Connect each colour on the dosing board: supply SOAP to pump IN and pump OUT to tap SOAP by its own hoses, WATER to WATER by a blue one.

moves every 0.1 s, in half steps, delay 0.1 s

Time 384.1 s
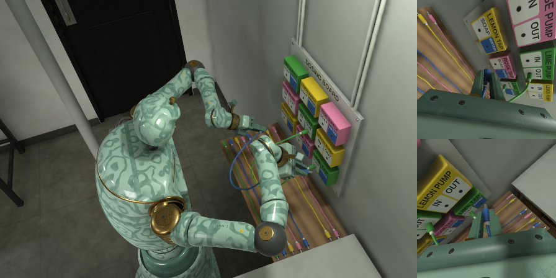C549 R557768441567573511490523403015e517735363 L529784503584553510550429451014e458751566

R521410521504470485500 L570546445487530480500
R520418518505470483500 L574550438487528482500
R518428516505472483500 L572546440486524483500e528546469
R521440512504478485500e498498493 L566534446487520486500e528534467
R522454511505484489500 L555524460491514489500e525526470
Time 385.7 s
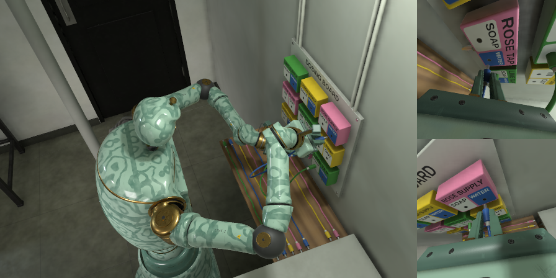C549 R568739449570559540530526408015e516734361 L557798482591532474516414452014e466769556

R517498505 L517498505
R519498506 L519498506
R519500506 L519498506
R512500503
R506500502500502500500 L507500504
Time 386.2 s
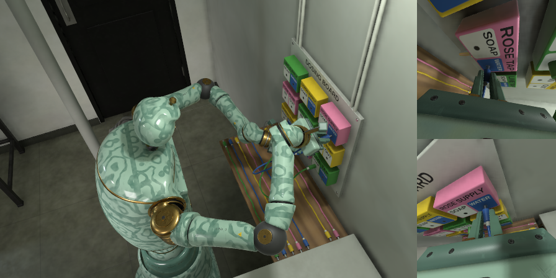C549 R572739451570560540531526408015e518735364 L562798484591532473516414452014e468767555

hold
hold
R513500504 L513500506
R521500508 L521500506
R526502510 L527502508
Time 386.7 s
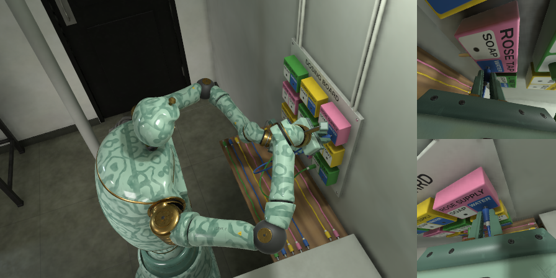C549 R573739451570560539530526408015e518735365 L563798484591532473516414452014e468767555

R528502510 L529502508
R528502510 L529502508
R519502507 L523502507
R508500502 L508500502
R496500499 L498500501
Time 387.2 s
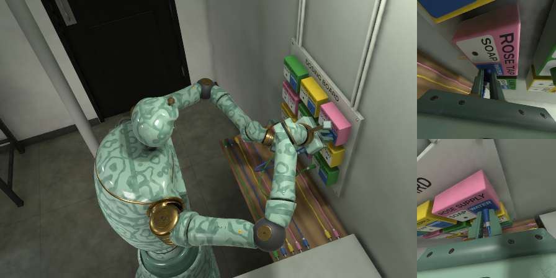C549 R575739452569561539529526408014e518735367 L564798484591532472516414452014e468767554

R494500498 L496500501
hold
hold
R496498499500500500510 L498498501500498500510
hold
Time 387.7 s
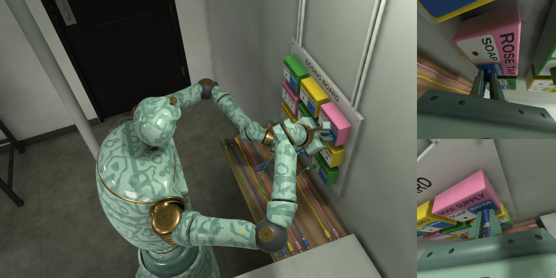C549 R575739452570559539530526408020e518735366 L564798484591531473516413452024e468767555

hold
L498500499
R495496496 L493498502
R488490492 L482494503
R480480482499502502500 L466488511502498501500
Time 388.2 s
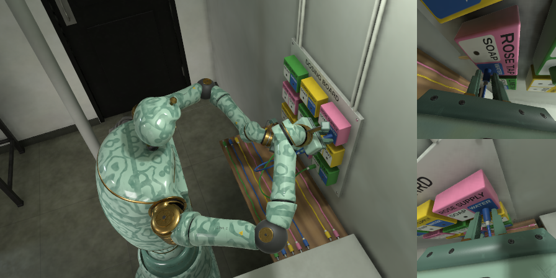C549 R574738451570559539530526408024e518735365 L563798485591532473516413453024e468767555

R477470466501506504500 L449482525507494504500
R487478450500510506500 L439484538512488510500
R506498437501516511500 L439490551516480515500e475464530
R525528436500522513500 L449502562518476518500e481464522
R536556442500524513500 L461514570520474518500
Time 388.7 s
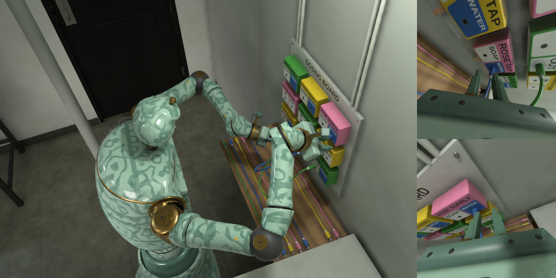C549 R572735439570563533519528406024e515732359 L549794494590540487528420447024e461762562

R537580450499524512500 L472524573520474518500
R538594457499524512500 L481532574517474520500
R536598463499524512500 L486536569515474519500
R535600466499526510500 L491538566516474517500
R532602468499526510500e506532502 L494540565516474517500
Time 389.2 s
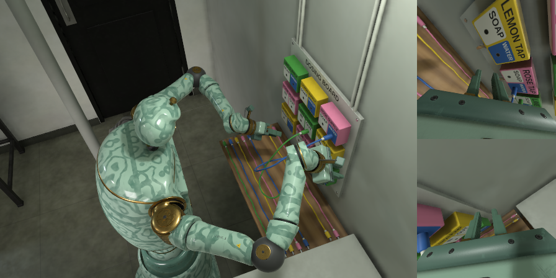C549 R583759427568571517494528404024e515740355 L543802513582555515553435445024e458759565

R529604471497526510500e507532506 L494544563516474517500
R527606472496526507503e509534513 L494546563515474519503
R523606478496526507500 L497544562513474518500
R520606481494526507500 L499546560514474517500
R515608486493528504500 L499550560514474517500
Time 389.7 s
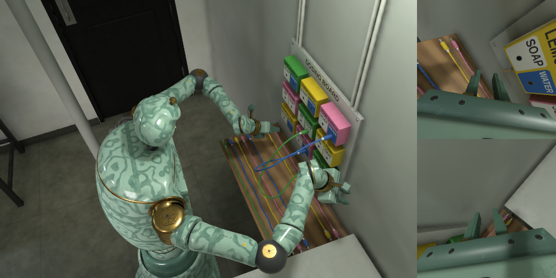C549 R591791419564577496467523409027e518752359 L542816532564564543576454454027e461761562

R510608493491528502500 L501550561514472517500e524512476
R505608497489528501500 L501550561516472517500
R498608501486530498500 L502552559515472519500
R493606504483530495500 L504554559513472518500
R489600503479530494500 L506552560514472517500
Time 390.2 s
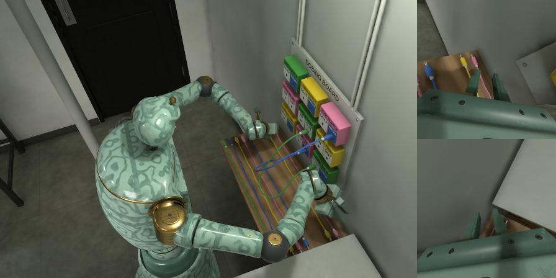C549 R592817418560575474445515418027e520762370 L543828547542565563591471469027e467765556

R487596502477530493500 L506550558513472518500
R489584503477528493500 L506546552514474517500
R491574504476528495500 L507542548512476516500
R494556505480524498500 L506532537509482513500
R498534508485516500500 L503520524506488508500
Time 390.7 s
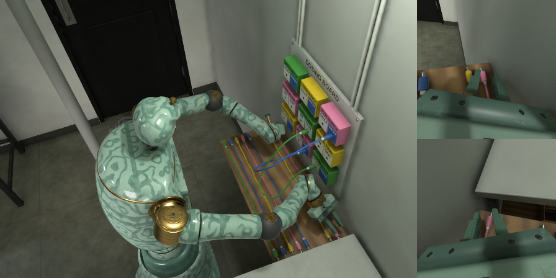C549 R590840419553564444426503433027e519777394 L545841562514561578599489491027e475774543

R498516506492508500500 L500510513503494503500
R497504503496502499500
hold
hold
L500498500
R502502501 L502500499
